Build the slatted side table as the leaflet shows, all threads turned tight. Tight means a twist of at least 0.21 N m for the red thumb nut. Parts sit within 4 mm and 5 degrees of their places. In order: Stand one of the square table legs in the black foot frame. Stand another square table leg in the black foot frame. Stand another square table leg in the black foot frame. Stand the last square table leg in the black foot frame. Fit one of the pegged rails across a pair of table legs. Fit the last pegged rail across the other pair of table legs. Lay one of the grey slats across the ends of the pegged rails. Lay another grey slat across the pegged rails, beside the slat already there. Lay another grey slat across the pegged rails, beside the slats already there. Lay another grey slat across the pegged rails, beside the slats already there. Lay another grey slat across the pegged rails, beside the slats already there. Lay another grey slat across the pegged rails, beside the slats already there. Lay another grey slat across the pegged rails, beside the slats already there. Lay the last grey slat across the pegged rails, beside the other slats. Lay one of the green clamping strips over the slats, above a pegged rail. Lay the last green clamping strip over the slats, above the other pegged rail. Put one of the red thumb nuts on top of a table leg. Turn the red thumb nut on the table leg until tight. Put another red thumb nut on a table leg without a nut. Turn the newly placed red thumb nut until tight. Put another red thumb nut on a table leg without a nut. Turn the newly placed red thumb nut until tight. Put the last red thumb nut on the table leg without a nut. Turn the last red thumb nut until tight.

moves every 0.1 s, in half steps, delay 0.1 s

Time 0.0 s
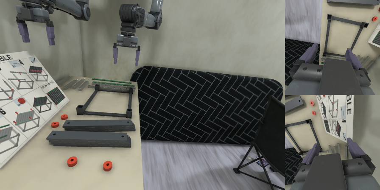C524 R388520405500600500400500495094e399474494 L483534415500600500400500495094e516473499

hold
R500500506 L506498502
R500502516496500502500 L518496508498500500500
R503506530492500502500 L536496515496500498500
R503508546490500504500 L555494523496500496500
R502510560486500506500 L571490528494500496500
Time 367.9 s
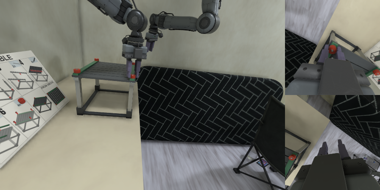C524 R515523519492598520567490574036e584474444 L493542393500600500405500470027e432456346

L500500500500606500500
L500500500500598500500
L500500500500586500500
L500500500500576500500
L500500500500570500500
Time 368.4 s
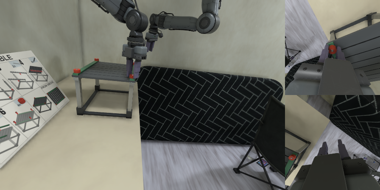C524 R515523519492598520567490574036e584474444 L493542393500600500419500558027e425451362

L500500500500564500500
L500500500500546500500
L500500500500530500500
L500500500500524500500
L501500501500524500500
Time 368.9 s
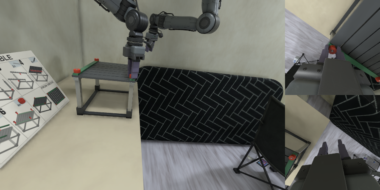C524 R515523519492598520567490574036e584474444 L493542393500600500453500588026e422447371

L501500501500522500504
L501500501500522500500
L501500501500524500500
L501500501500524500500
L501500501500524500500
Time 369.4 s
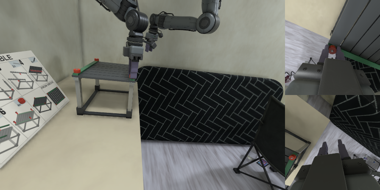C524 R515523519492598520567490574036e584474444 L493542393500600500472500596026e422446375

L500500500500496500500
hold
hold
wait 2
L500500500500508500500
L500500500500522500500
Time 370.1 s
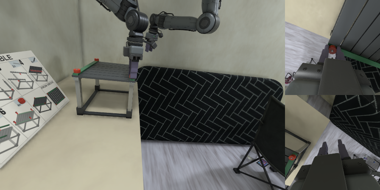C524 R515523519492598520567490574036e584474444 L493542393500600500473500596026e422445376

L500500500500540500500
L500500500500554500500
L500500500500558500500
L499500501500558500500
L499500501500546500490
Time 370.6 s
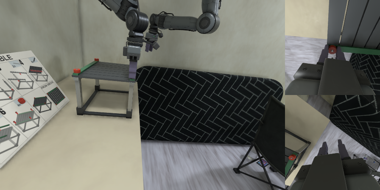C524 R515523519492598520567490574036e584474444 L493542393500600500509500600028e422442383

L500500503500530500511
L501500501500516500500
hold
hold
hold
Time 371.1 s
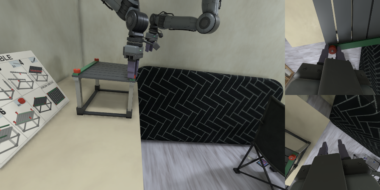C524 R515523519492598520567490574036e584474444 L493542393500600500533500595028e422440388

hold
hold
hold
L500494500500500500540
L500486500500500500540
L500474500500500500540
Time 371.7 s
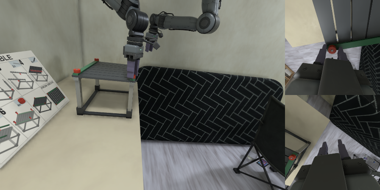C524 R515523519492598520567490574036e584474444 L493541393500600500533500594039e422440389

L500462500500500500540
L500448500500500500540
L500434500500500500535
L500424500
L500422500
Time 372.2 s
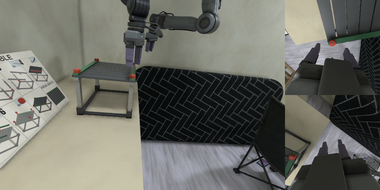C524 R515523519492598520567490574036e584474444 L493527393500600500533500594079e420436391

L500428500e510458562
L500438500e514440580
L500456500e516446568
L499474499e512464542
L499488499
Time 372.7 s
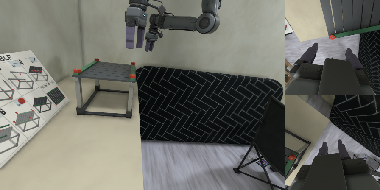C524 R515523519492598520567490574036e584474444 L493511393500600500533499594094e423424406

L500496500
hold
hold
hold
hold
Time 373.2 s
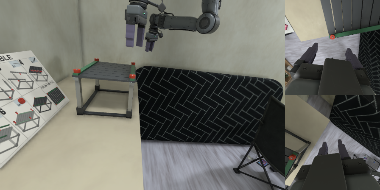C524 R515523519492598520567490574036e584474444 L493510393500600500533500594094e423422409

hold
hold
hold
hold
hold
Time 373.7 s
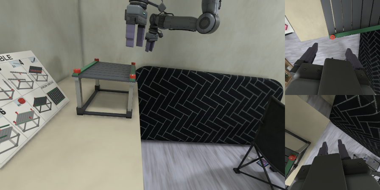C524 R515523519492598520567490574036e584474444 L493510393500600500533500594094e423422409

done
